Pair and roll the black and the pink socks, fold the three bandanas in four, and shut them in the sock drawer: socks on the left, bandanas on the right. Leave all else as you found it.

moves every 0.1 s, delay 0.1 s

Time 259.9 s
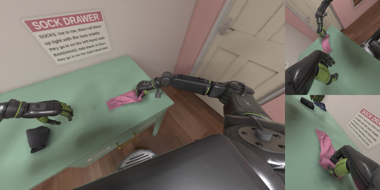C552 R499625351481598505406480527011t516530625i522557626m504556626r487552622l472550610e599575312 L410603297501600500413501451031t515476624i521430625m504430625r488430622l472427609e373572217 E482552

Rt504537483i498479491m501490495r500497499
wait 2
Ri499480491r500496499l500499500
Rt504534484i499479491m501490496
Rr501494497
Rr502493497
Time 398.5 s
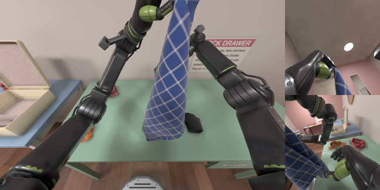C542 R529553344478564427404500529046t515516625i521577625m504577625r488578622l472580609e586548307 L521492313575497433502600498000t510451620i517445625m504444626r488451622l473449609e452571311 E500542

R499499498
hold
hold
L498499498
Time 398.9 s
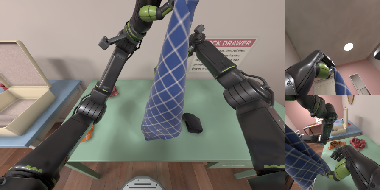C542 R529553343478564427404500529046t515516625i521577625m504577625r488578622l472580609e586548307 L521491313575497433502600498000t510451620i517445625m504444626r488451622l473449609e452571311 E500542

hold
hold
hold
hold
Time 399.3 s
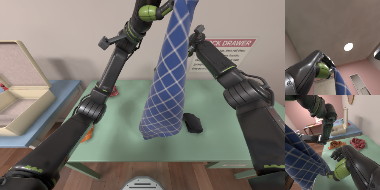C542 R529553343478564427404500529046t515516625i521577625m504577625r488578622l472580609e586548307 L521491313575497433502600498000t510451620i517445625m504444626r488451622l473449609e452571311 E500542

hold
hold
hold
hold
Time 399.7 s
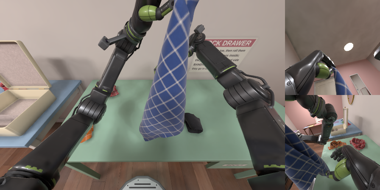C542 R529553343478564427404500529046t515516625i521577625m504577625r488578622l472580609e586548307 L521492313575497433502600498000t510451620i517445625m504444626r488451622l473449609e452571311 E500542

hold
hold
hold
hold
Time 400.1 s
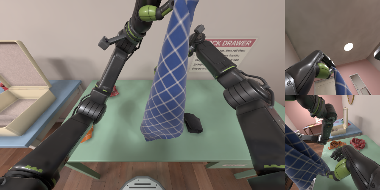C542 R529553343478564427404500529046t515516625i521577625m504577625r488578622l472580609e586548307 L521492313575497433502600498000t510451620i517445625m504444626r488451622l473449609e452571311 E500542

hold
hold
hold
hold
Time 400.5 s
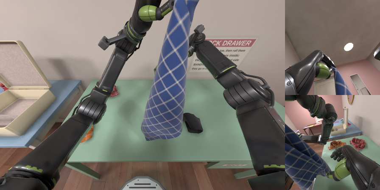C542 R529553343478564427404500529046t515516625i521577625m504577625r488578622l472580609e586548307 L521492313575497433502600498000t510451620i517445625m504444626r488451622l473449609e452571311 E500542

hold
hold
hold
hold
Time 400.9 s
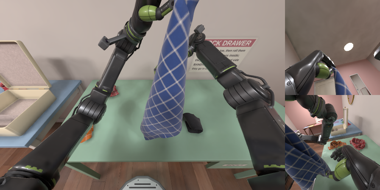C542 R529553343478564427404500529046t515516625i521577625m504577625r488578622l472580609e586548307 L521492313575497433502600498000t510451620i517445625m504444626r488451622l473449609e452571311 E500542

hold
hold
hold
hold
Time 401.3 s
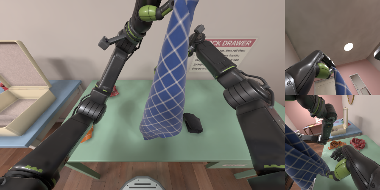C542 R529553343478564427404500529046t515516625i521577625m504577625r488578622l472580609e586548307 L521492313575497433502600498000t510451620i517445625m504444626r488451622l473449609e452571311 E500542

hold
hold
hold
hold
hold
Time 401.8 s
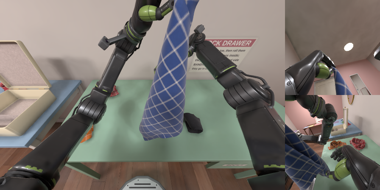C542 R529553343478564427404500529046t515516625i521577625m504577625r488578622l472580609e586548307 L521492313575497433502600498000t510451620i517445625m504444626r488451622l473449609e452571311 E500542

hold
hold
hold
hold
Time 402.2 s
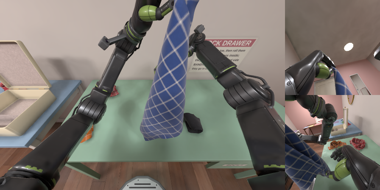C542 R529553343478564427404500529046t515516625i521577625m504577625r488578622l472580609e586548307 L521492313575497433502600498000t510451620i517445625m504444626r488451622l473449609e452571311 E500542

hold
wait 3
R499500497
R498502496500499500500
R497504494500498500500
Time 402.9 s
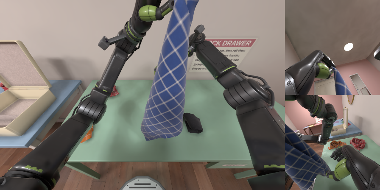C542 R529553343478564427404500529046t515516625i521577625m504577625r488578622l472580609e587549307 L521492313575497433502600498000t510451620i517445625m504444626r488451622l473449609e452571311 E500542

R496505492500497500500
R496506492500497500500
R496506492501497500500
R496506492501497500500
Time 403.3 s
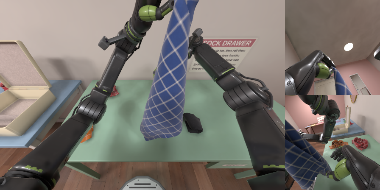C542 R528556341481564426403500525046t515516625i521577625m504577625r488578622l472580609e587551307 L521492313575497433502600498000t510451620i517445625m504444626r488451622l473449609e452571311 E500542

R496506492500497500500
R496506492500496500500
R497506491500496500500
R497506491500497500500
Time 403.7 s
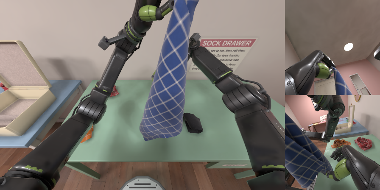C542 R527559338485564425402500520046t515516625i521577625m504577625r488578622l472580609e587553307 L521492313575497433502600498000t510451620i517445625m504444626r488451622l473449609e452571311 E500542

R498505491500498500500
R499505491500498500500
R500505491500498500500
R500505491500497500500
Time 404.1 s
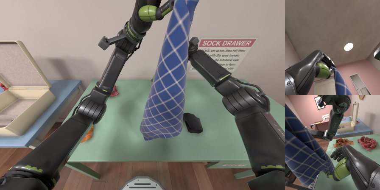C542 R526562334488564425401500516046t515516625i521577625m504577625r488578622l472580609e589556306 L521492313575497433502600498000t510451620i517445625m504444626r488451622l473449609e452571311 E500542

R501505491
R504504493500499500500
R507501495
R509500496
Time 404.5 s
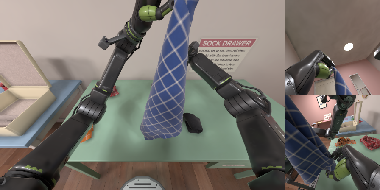C542 R528564331490564424401500513046t515516625i521577625m504577625r488578622l472580609e591558305 L521492313575497433502600498000t510451620i517445625m504444626r488451622l473449609e452571311 E500542

R509500497e506496498
R508500496e507496497
R507499494e506501497
R505500494
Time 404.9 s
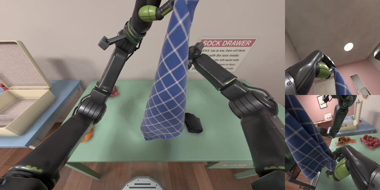C542 R531565331490564424401500513046t515516625i521577625m504577625r488578622l472580609e595557303 L521492313575497433502600498000t510451620i517445625m504444626r488451622l473449609e452571311 E500542

R503500495
hold
hold
hold
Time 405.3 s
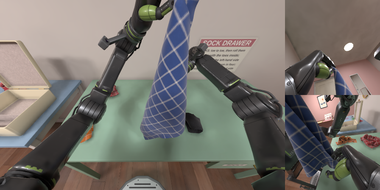C542 R534565329490564424401500513046t515516625i521577625m504577625r488578622l472580609e597558302 L521491313575497433502600498000t510451620i517445625m504444626r488451622l473449609e452571311 E500542

hold
hold
R498499499
hold
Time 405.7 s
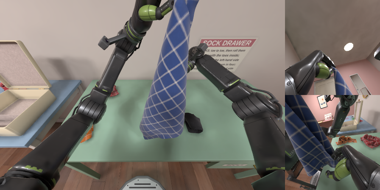C542 R534565329490564424401500513046t515516625i521577625m504577625r488578622l472580609e597558302 L521491313575497433502600498000t510451620i517445625m504444626r488451622l473449609e452571311 E500542

hold
hold
hold
hold
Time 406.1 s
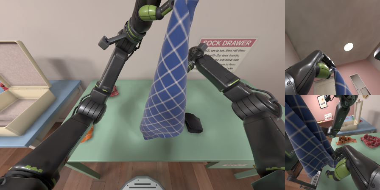C542 R533565329490564424401500513046t515516625i521577625m504577625r488578622l472580609e596558302 L521491313575497433502600498000t510451620i517445625m504444626r488451622l473449609e452571311 E500542

hold
hold
hold
hold
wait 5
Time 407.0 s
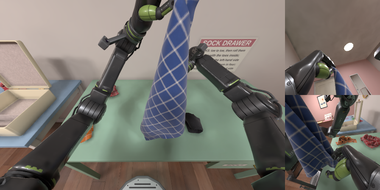C542 R533565329490564424401500513046t515516625i521577625m504577625r488578622l472580609e596558302 L521491313575497433502600498000t510451620i517445625m504444626r488451622l473449609e452571311 E500542

hold
hold
hold
R499497498
R498494498
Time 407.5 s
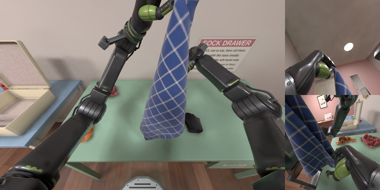C542 R533565329490564424401500513046t515516625i521577625m504577625r488578622l472580609e596558302 L521491313575497433502600498000t510451620i517445625m504444626r488451622l473449609e452571311 E500542

R498491498500499500500
R498489498
R497488498
R497489497
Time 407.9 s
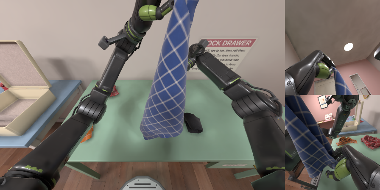C542 R533562329490564424401500512046t515516625i521577625m504577625r488578622l472580609e596557302 L521491313575497433502600498000t510451620i517445625m504444626r488451622l473449609e452571311 E500542

R498497496
R499505495
R499509495
R499509496
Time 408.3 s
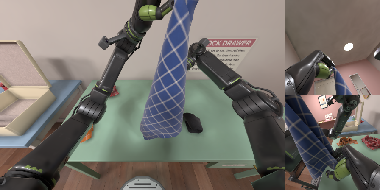C542 R533561327490564424401500512046t515516625i521577625m504577625r488578622l472580609e596557302 L521491313575497433502600498000t510451620i517445625m504444626r488451622l473449609e452571311 E500542

R498507497
R498504497
R499502498
hold
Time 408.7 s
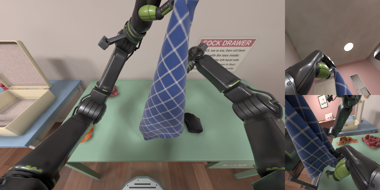C542 R532564326490564424401500512046t515516625i521577625m504577625r488578622l472580609e597559301 L521491313575497433502600498000t510451620i517445625m504444626r488451622l473449609e452571311 E500542

hold
hold
hold
hold
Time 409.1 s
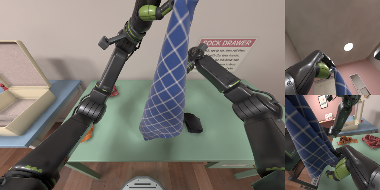C542 R533565327490564424401500512046t515516625i521577625m504577625r488578622l472580609e597559301 L521491313575497433502600498000t510451620i517445625m504444626r488451622l473449609e452571311 E500542

hold
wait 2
Rt500501500r500496500l500496500
Ri500499500m500499500r500499500l500499500
R498499498t500505500i500496500m500495500r500496500l500496500
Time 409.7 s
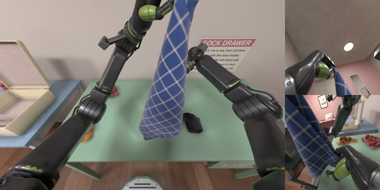C542 R533565327490564424401500512046t515516625i521577625m504577625r488576622l472578609e597559301 L521491313575497433502600498000t510451620i517445625m504444626r488451622l473449609e452571311 E500542

R497499499t501508499m500498500r500496500l501496500
R496499500t500504500m500497500
R496499500t500504500i500495500m500495500r500496500l500496500
R496499499t500507499m500497500r500496500l500496500
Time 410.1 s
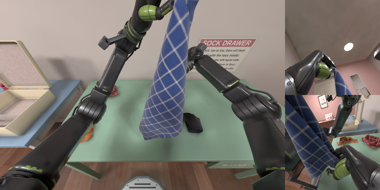C542 R532565327490564424401500512036t515522624i521573625m504574625r488572622l473574609e597559302 L521491313575497433502600498000t510451620i517445625m504444626r488451622l473449609e452571311 E500542

R497499499t500502500i500497500m500497500r500496500
R497499499t500504500i500495500m500495500r500494500l500495500
R496499500i500495500r500494500l500495500
R496499500t500508500i500495500m500491500r500494500l500495500
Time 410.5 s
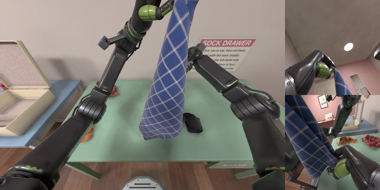C542 R531565327490564424401500512028t515526624i521569625m504570625r488568622l472570609e596559302 L521491313575497433502600498000t510451620i517445625m504444626r488451622l473449609e452571311 E500542

R496499500t500504500i500495500m500495500r500494500l500495500
R496499499t500504500i500495500m500495500r500494500l500495500
R496499499500500499500t500503500i500495500m500495500r500494500l500495500
R497499499t500504500i500495500m500495500r500494500l500495500
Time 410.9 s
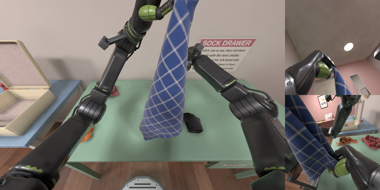C542 R530565327490564424401500512016t515532624i521562625m504562625r488560622l472563609e595559303 L521491313575497433502600498000t510451620i517445625m504444626r488451622l473449609e452571311 E500542

R497499500t500504500i500495500m500495500r500494500l500495500
Rt500504500i500495500m500495500r500494500l500495500
Rt499504500i500494500m500495500r500494499l500495500
Rt499504500i500494500m500495500r500494499l500494500
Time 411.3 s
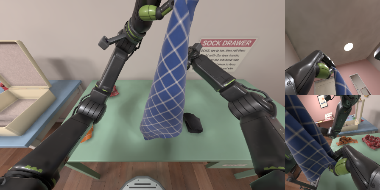C542 R529565328491564424401501512004t516537624i521556626m504555626r488552622l472557609e594559303 L521491313575497433502600498000t510451620i517445625m504444626r488451622l473449609e452571311 E500542

Rt500504500i500494500m500495500l500494500
Rt500505500i500494499m500495500l501495500
Rt500506500m500495499
Rt500508499m500496499
